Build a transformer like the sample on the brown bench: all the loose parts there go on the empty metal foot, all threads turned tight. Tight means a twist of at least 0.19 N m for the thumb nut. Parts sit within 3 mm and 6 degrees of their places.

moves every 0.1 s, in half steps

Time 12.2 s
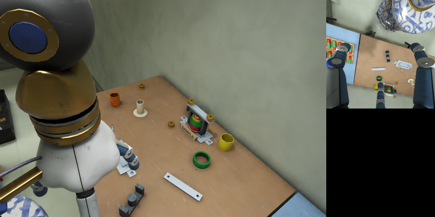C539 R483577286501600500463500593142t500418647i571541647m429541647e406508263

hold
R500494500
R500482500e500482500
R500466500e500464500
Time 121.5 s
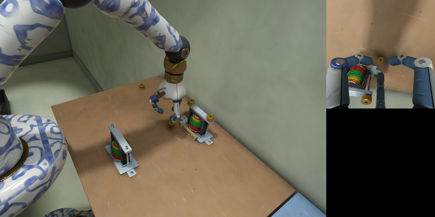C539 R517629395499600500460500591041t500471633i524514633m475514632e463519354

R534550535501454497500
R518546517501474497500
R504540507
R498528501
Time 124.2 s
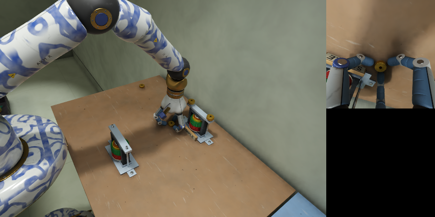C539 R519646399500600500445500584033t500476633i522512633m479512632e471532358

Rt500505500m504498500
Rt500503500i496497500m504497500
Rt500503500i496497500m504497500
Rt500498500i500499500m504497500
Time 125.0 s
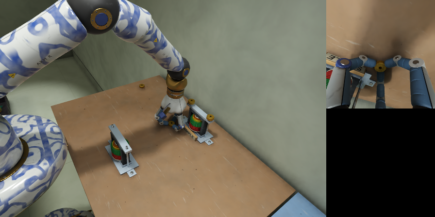C539 R519646399500600500445500584021t500480632i516509632m484509632e471532358

hold
Rt500504498
hold
hold
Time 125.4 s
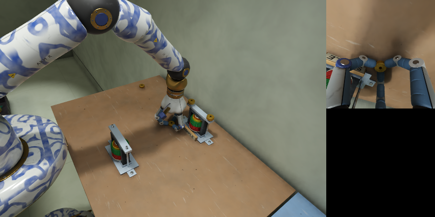C539 R519646399500600500445500584021t500481632i516509632m485509631e471532358

R500492500
R499482498500498500500
R492468494500488500500
R482456491500478500500
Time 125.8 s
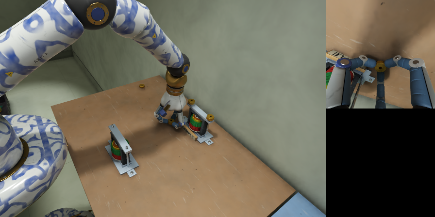C539 R518641398500600500441500581021t500481632i516509632m485509631e470530357

R466448479500464500500
R450444468500452500500
R434440458500444500500t500505498i493496496m506496496
R424438453499438503500i492496495m507495495
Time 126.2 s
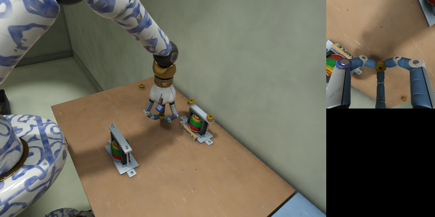C539 R506629391501600500416501554021t500481632i516509632m485509631e462517349

R419438450499436503500t500506497i491495494m508495495
R419440450499436503500i490495494m508494495
R417442449499436503500t500507496
R417444449499436503500
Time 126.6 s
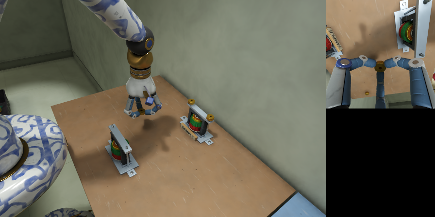C539 R489617380501600500401501510021t500481632i516509631m484508631e448503337

R416446447499436503500
R419450448499436503500
R427466454499444504500
R440490464501454504500
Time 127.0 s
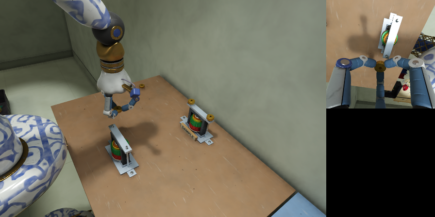C539 R474609371501600500404501472021t500481632i515509631m484508631e428493331

R466516479501472502500
R487530493
R497530499499498503500
R500522500
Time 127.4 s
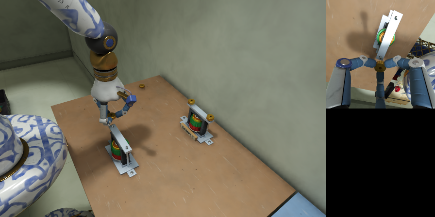C539 R470614368500600499409500460021t500481632i515509631m484508631e428493330

R500512500
R500508500
hold
Ri492495495m509495494
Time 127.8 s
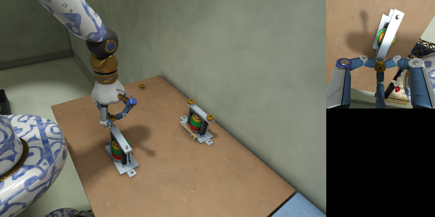C539 R470616368500600499408500460021t500481632i515509631m484508631e430494330

hold
hold
hold
R502500499
R502504499502500499500
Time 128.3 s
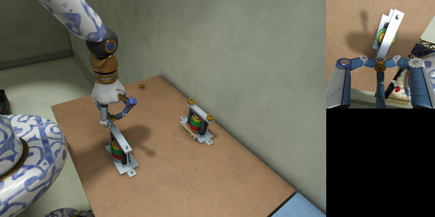C539 R470616368500600499408500460021t500481632i516508631m484508631e430494330

R500508500
R499510498
R499510498502500499500
R499508498
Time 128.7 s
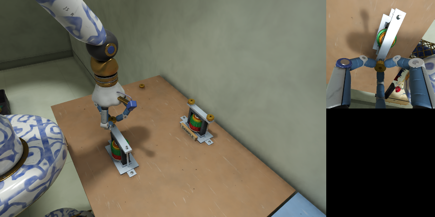C539 R470618368501600501408501460021t500481632i516508631m484508631e431494330

R499508498
R500510500
R500510500
R500510500
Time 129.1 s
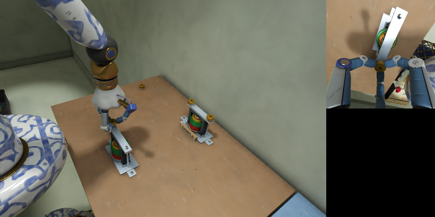C539 R470620368501600501408501460021t500481632i516508631m484508631e433495330

R500510500
R500510500
R500508500
R502496499t500504498i495497498m505495497
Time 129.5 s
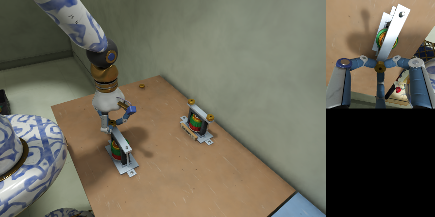C539 R470622368501600501408501460020t500481631i515508631m484509631e435495331

hold
Rm506495496
hold
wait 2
R502498499500548500500t500505497i494496496m508494494
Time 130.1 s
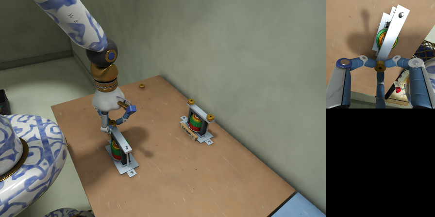C539 R470621368501600501407501463021t500481632i516508632m484509632e435495330

R502498499500596500500i493496495m509494494
R502498499501616502500t500506497i492495495m510493493
R502498499501618502500
R501498497500618500500m509493493
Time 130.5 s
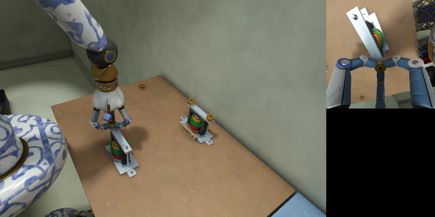C539 R470621368501600501406500534020t500481632i516508632m484509632e433495334

R499498498500618500500i491496495
R500498500501618502500m509492493
R501498497501618502500
R501498497500618500500
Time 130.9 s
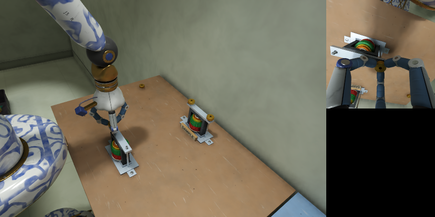C539 R470621369501600501474499597020t500482632i516509632m484509632e431494337

R502498499500618500500
R500498500503618501500
R501498497503618501500
R501498497501618502500
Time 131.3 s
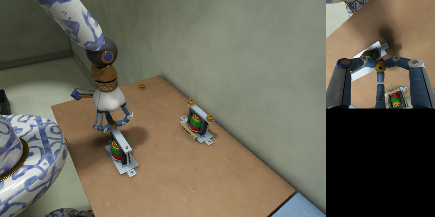C539 R470621369501600502556498583020t500481632i516508632m484509632e429494339

R501498497501618502500
R500498500500618500500
R500498500500616500500
R501498497500616500500
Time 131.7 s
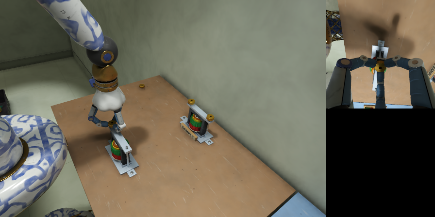C539 R470621369501600501599499511020t500481632i516508632m485509632e428494341

R501498497501616502500
R502498499501616502500
R502498499500618500500
R500498500500618500500
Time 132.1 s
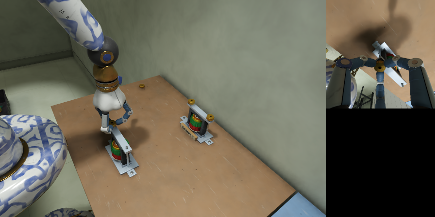C539 R470621368501600501573500432020t500481632i515508632m484508632e427494344

R499498498500616500500
R501498497500616500500
R502498499500616500500
R502500499500616500500
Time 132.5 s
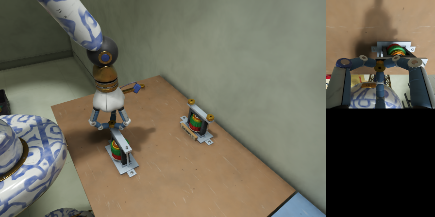C539 R470621368501600501497501400020t500480632i515507632m484508632e425495346

R502500499500608500500
R502498499500570500500
hold
hold
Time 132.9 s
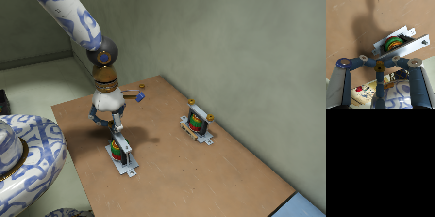C539 R470621368501600501456501410020t500480632i515508632m483508632e424495348

hold
R503498501t500504498i496498498m505496497
R501496502500492500500t500500499i499500500m501500500
R501496502500474500500t500499500i501500500m499500500
R501498502500452500500t500498500i501500499m499500499
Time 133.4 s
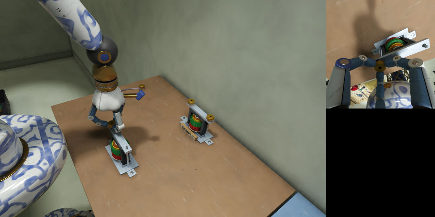C539 R470621368501600501468501405024t500479633i516509633m482509633e424495347

R500498500500424500500t500498500i502500499m499501499
R500500500500398500500t500497500i502501499m498501499
R500500500499388498500i502501500m498502500
R500500500499386498500i503502500
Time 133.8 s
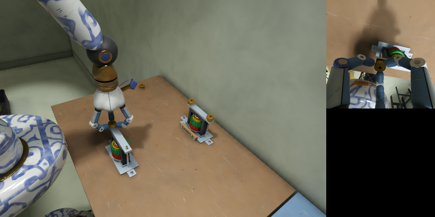C539 R470621369501600501539501408029t500476633i518510632m480510632e425494345

R500500500500386500500
R500500500500386500500m500501500
R500500500500386500500
R500498500500386500500
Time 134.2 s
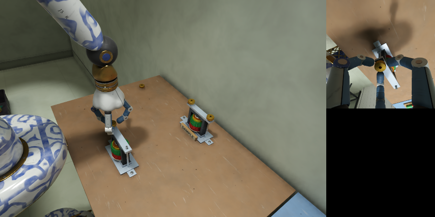C539 R470621369501600501595500468031t500476633i520511632m480511632e426494343

R500498500500386500500
R500500500499386498500
R500500500499386498500
R500500500500386500500
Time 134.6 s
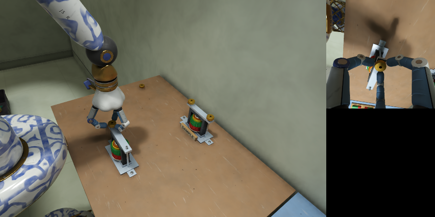C539 R470621369501600501587498549031t500476633i520511632m480511632e428494341

R500500500500386500500
R500500500499384498500
R500498500499384498500
R500498500498386501500
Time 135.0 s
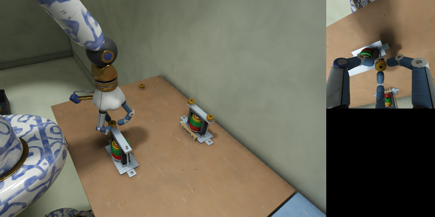C539 R470621369501600502521498598031t500476633i520511632m480511632e429494339

R500500500498386501500
R500500500499386498500
R500500500501386497500
R500500500500386500500
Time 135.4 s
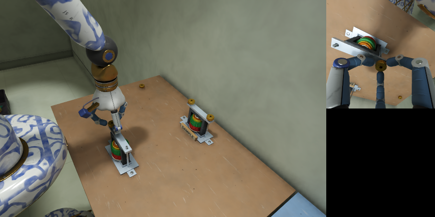C539 R470621369501600502441499581031t500476633i520511632m480511632e430494336

R500500500500386500500
R500500500499386498500
R500500500499386498500
R500500500500394500500
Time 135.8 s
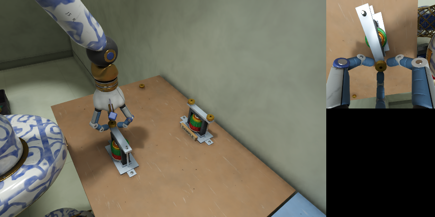C539 R470621369501600501401501510031t500476633i520511632m480511632e432495334

R500498500500432500500
hold
hold
hold
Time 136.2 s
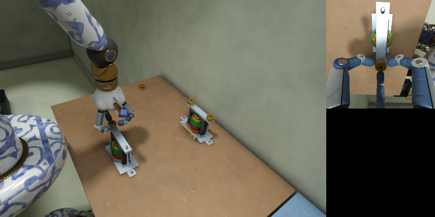C539 R470621369501600501401501490031t500476633i520511632m480511632e433495333

R500502500500502500500t500503500i498499500m502499500
R498502501500508500500t500506500i496498500m504498500
R498500501500524500500
R500500500500546500500t500504500i496498500m504498500
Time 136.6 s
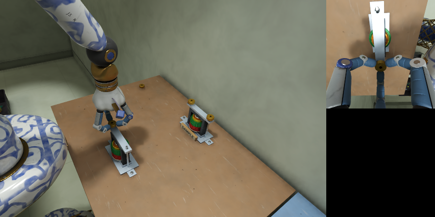C539 R470621369501600501400501502023t500481633i518510632m483510632e433495333

R500500500500576500500t500498499i500501500m504498500
R500500500501602502500t500500499i498500499m501499499
R500500500501614502500t500504498i494497497m505497497
R499500498500616500500t500508496i490494494m508495494
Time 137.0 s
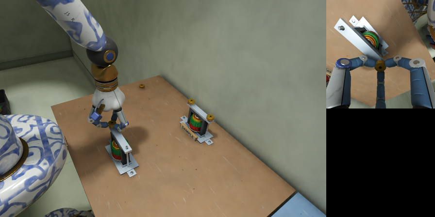C539 R470621369501600501428500569022t500481632i516509632m485510632e432495335

R500500500500616500500t500508495i490494493m509494493
R500500500501616502500t500507496
R500500500501616502500
R500498500500616500500
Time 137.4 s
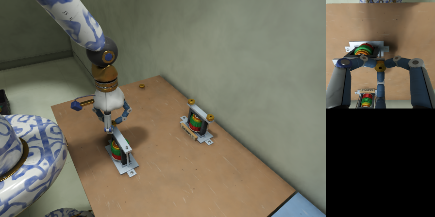C539 R470621369501600501494499600020t500481632i516509632m485509631e430494338

R499498498500616500500i491494494m508494494
R499500498501614502500
R499500498501614502500
R499498498501616502500
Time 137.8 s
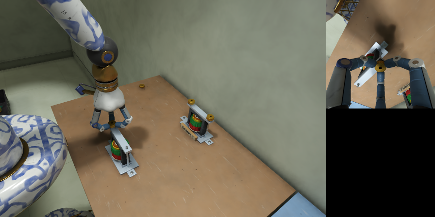C539 R470621369501600501578499563020t500481632i516509632m485509631e428494340

R498498501500616500500
R498500501500616500500
R497500499500616500500
R499498498500616500500
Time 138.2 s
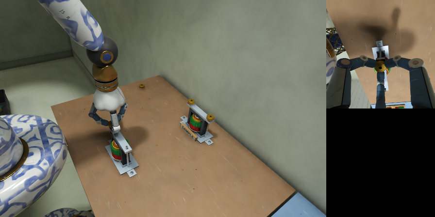C539 R470621369501600501598499482020t500481632i516509632m485509631e427494343

R498498501502616499500
R498500501502616499500m508493494
R500500500501616502500
R498498501501616502500
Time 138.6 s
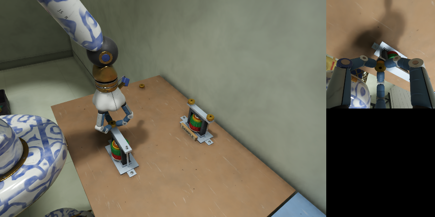C539 R470621369500600501551501414020t500481632i515509632m484509631e426494345

R498498501500616500500
R500500500500614500500
R500500500500614500500e495500506
R500498500500608500500
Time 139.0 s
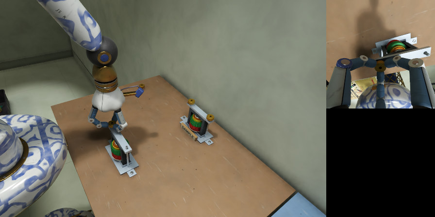C539 R470622369501600501480501402020t500481632i515509632m484509631e424495347

R500498500500570500500
R501500502500526500500
hold
Rt500504498i495495497m505495497
R500498500i496496497m504496497
R501498502500498500500t500501499i498498499m502499499
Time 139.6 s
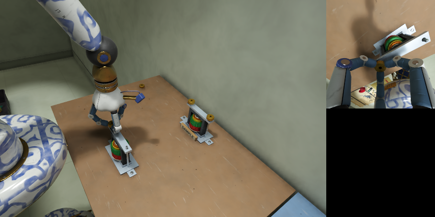C539 R470621368501600501451502413021t500481632i516509632m484508632e424495348

R501498502500492500500t500499500i500501500m500501500
R501498502500476500500i501501500m499501500
R501498502500454500500t500498500m498501500
R500498500499424498500t500497499i502500499
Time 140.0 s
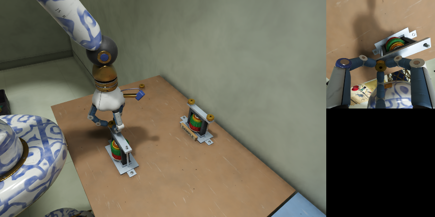C539 R470621369501600501467502405024t500480632i517511633m482510632e424495347

R500500500499398498500i502500499m498501499
R500500500500386500500t500498500i502500499
R500500500498384501500
R500500500500384500500i501501501m499501501
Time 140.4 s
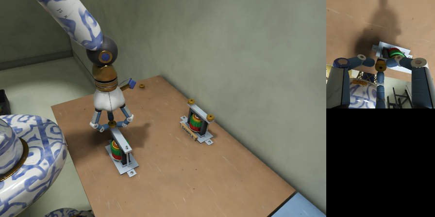C539 R470621369501600501545501410029t500477632i519511631m481511631e425494345

R500498500500384500500i501501501
R500498500500384500500
R500500500499384498500
R500500500499386498500i501500500
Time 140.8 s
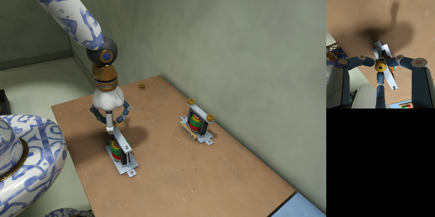C539 R470621369501600501597499475030t500477632i520512632m480511632e427494343

R500500500500386500500
R500500500500384500500
R500500500500384500500
R500500500500384500500
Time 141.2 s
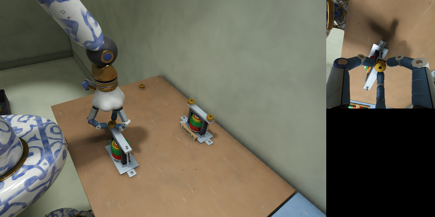C539 R470621369501600501583498556031t500477632i520512632m480511632e428494340

R500500500499384498500
R500500500499384498500
R500498500500384500500
R500498500500384500500
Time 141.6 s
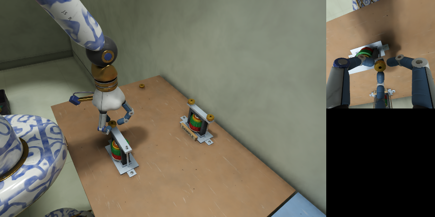C539 R470621369501600501512498599031t500477632i520512632m480511632e430494338

R500500500499384498500
R500500500499384498500
R500500500499386498500
R500500500499386498500
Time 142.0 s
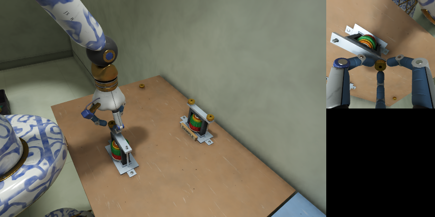C539 R470621369501600501433500575031t500477632i520512632m480511632e431495336

R500500500500384500500
R500500500500384500500
R500500500499392498500
R500498500499432498500
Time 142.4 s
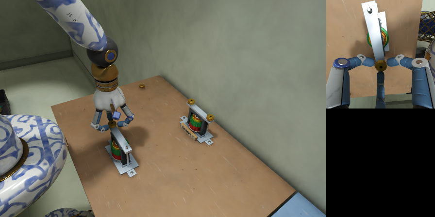C539 R470621369501600501400501501031t500477632i520512632m480511632e433495333

R500498500500474500500
R500500500
hold
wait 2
R499500498500502500500t500505500i496498500m504498500
